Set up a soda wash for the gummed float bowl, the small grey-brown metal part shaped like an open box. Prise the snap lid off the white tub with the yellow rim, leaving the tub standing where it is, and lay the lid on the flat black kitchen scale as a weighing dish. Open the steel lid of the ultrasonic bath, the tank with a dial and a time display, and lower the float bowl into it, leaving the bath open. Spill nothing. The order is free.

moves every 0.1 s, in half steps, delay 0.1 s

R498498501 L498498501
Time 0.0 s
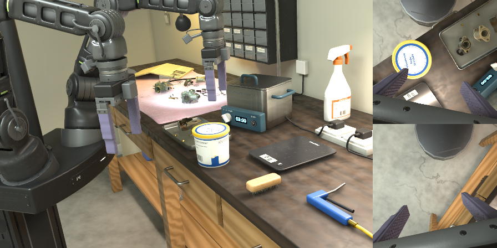C519 R456581475500600501534499594110e377496499 L517581558500600500534500594110e439506591

R516512515502494494500 L495500496500494500500
R544530534505484483500 L491502489501486498500
R561542547509478478500 L487504486501482496500
R567544551509476476500 L485504485501480496500
R563542549507476475500 L486504483499480498500
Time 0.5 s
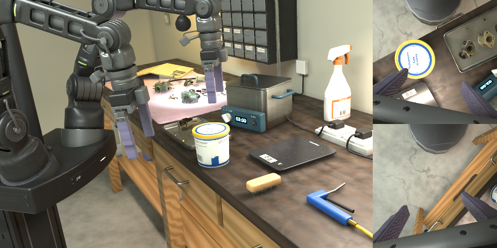C519 R467588482511599506521492597110e380497499 L515582556502600500523499597110e438505590

R558536546508476473500 L487502486499480498500
R550532542510476474500 L487502486501480496500
R543528538510476474500 L488504484501480496500
R539526538510476474500 L486504483501480498500
R536524540510476474500 L485504485501480498500
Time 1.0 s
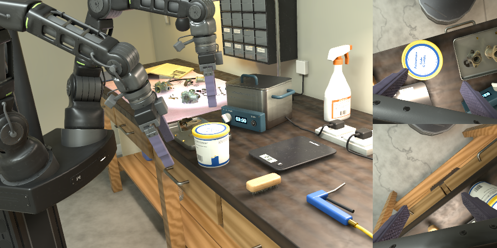C519 R482598494531593518496482598110e385498497 L512583551504600501504499600110e435504589

R535522537510476474500 L487504486501480496500
R531522536510476474500 L487504486501482496500
R527522537510476474500 L485504485501482498500
R525520536510476474500 L486502483499480498500
R521518535508478473500 L487502486499480496500
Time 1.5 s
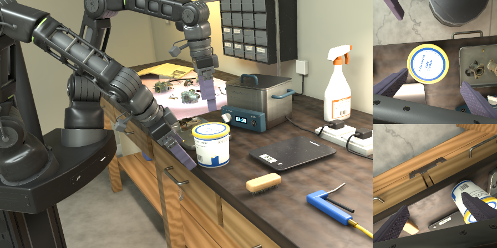C519 R491604504545582535469478592110e390500491 L509585547506600503485498599110e433503587

R517518536507478475500e527516479 L485504485501480496500
R515516535509476476500e533518478 L485504485501480498500
R513516535510476474500e534520475 L487504486501480498500
R509514532510476474500 L487504486501480496500
R508512529510476474500 L485504485501480496500
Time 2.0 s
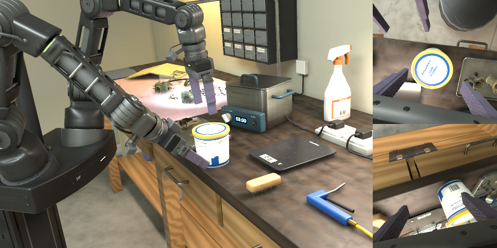C519 R496610514553567552445482581110e398505485 L506586543509600505466498594110e430502585

R508508529510476474500 L487504486501480498500
R506508529509476476500 L487504486499480498500
R506510529509476476500 L485502485499480496500
R505510526510478474500 L485502485501482496500
R503510526509478476500 L487504486501482498500
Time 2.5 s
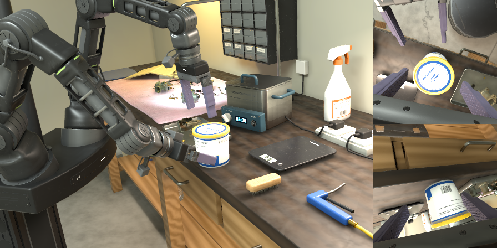C519 R498613522553547570423493563110e411514478 L502587538511599507447500585110e427502581

R504508528509476476500 L487504486501480498500
R502506521507484481500 L490502491501484498500
R499502510504494493500
hold
hold
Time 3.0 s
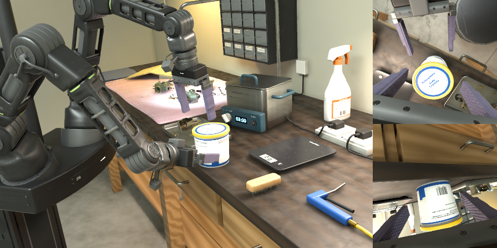C519 R499615526549537579415500553110e417521476 L501588536511599509438500578110e426503578

hold
hold
hold
L495498503
hold
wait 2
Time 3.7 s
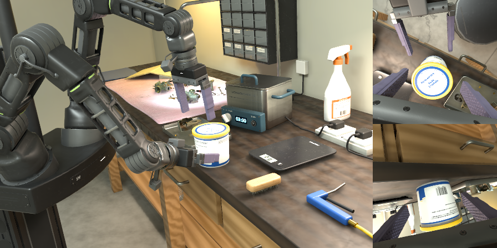C519 R499615526549537579415500553110e417521476 L500588536511599509438500579110e426502579

R512506524 L499524502
R524512547 L499550502
R529516552 L501558502
R528514548498500499500 L501552502
R526512547 L499544504
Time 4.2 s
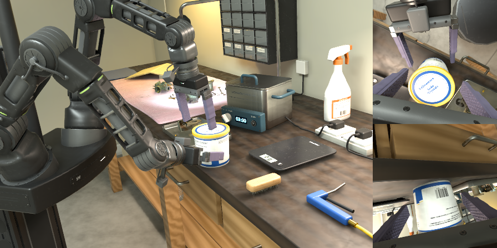C519 R503617534549537579415500553110e421523478 L501597536511599509438500579110e428504576

R523510542e524516524 L501532504
R519506535e519512522 L505516506
R513502527 L506506508
R506500514
hold
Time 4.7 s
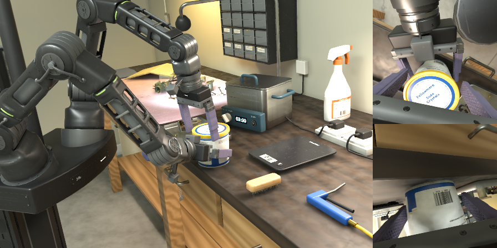C519 R510620544549538579415500553110e426527484 L502605537511599509438500579110e429505575

L500498500
R498498499500500500481 L500498500500500500485
hold
hold
hold
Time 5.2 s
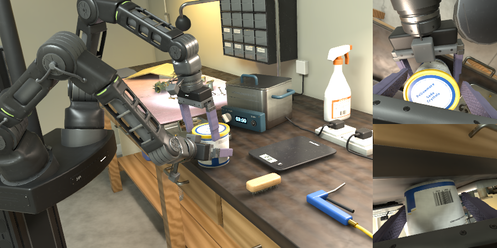C519 R510620545549538579415500553106e427527484 L502605537511599509438500579110e430505575

hold
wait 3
L500496500
L500492500498500501500
L498488499
L498486499498500501500
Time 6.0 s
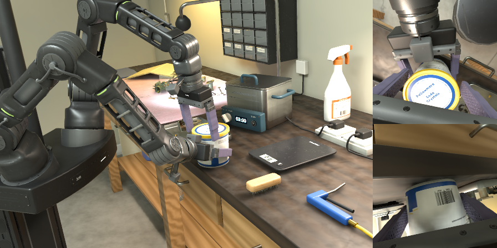C519 R510620544549538578415500553102e426527484 L502604537510599508438500578107e430505575

L498482501
L498478501501500498500
L498476501503500497500
L498478501
L499486502
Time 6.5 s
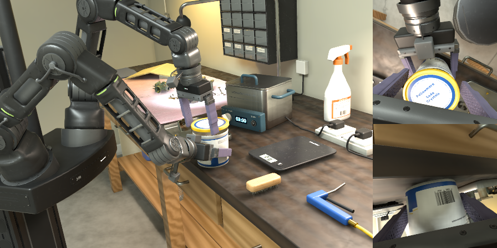C519 R510620544549538579415500553102e426527484 L502600537510599508438500578107e429504577

hold
hold
L498498501501500498500
hold
hold
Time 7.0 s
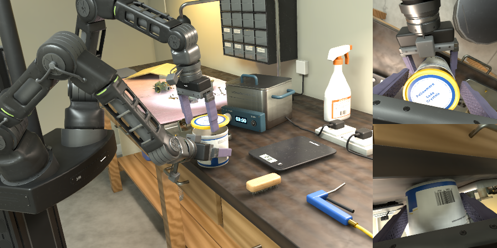C519 R510620544549538579415500553102e426527484 L502598537511599509438500578107e428504577

R498498501501500498510 L539500503500516500500
L578502504500532500500
L594504506500536500500
R500500500500500500500 L592500506498536499500
L590500505498536499500
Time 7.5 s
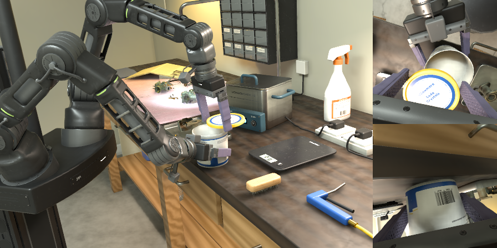C519 R510620545549538579415500553102e426527484 L516598538512599507454499589107e437509574

R498498499 L590504505499536498500
R489494486 L584514504499534498500
R479492471 L576526503499532498500
R476490462 L568542503499528498500
R471488458 L560556503501522498500
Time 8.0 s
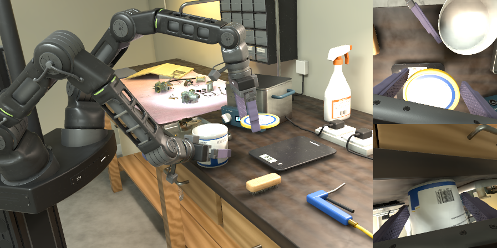C519 R508619541549538579415500553110e425526482 L540602539513599502485500599107e455523573

R466480451 L556564502501520498500
R462476443 L554564501498522499500
R463476441 L543556502498518499500
R463476441 L530548503499512498500
R461474441 L515536500499506498500
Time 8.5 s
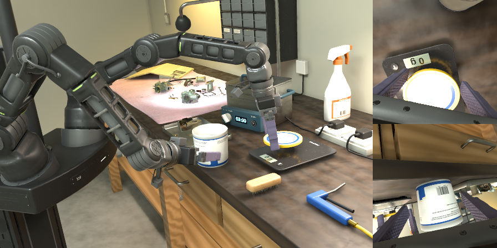C519 R499614527549538578415500553110e416520476 L556618540513599500505500600107e468544572

R464476446 L504524501501502498510
R476486468 L500510500
L498502499
L498500501498500499500
R499498502 L498498501
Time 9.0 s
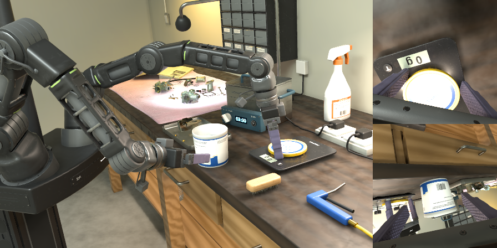C519 R492610516549538579415500553110e409517473 L558625540514599499508499600107e470548571

hold
hold
hold
hold
L489466503502502499500
